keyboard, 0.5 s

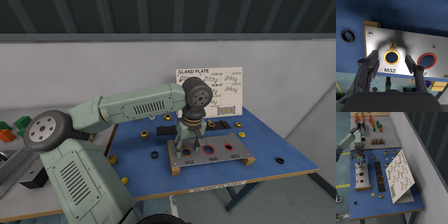R 75 379 275, 0 100 0, 97 0 25, 65. Base. Camera 1324, 0 58 81, 100 0 0

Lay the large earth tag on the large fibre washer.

> d26 r22 w45
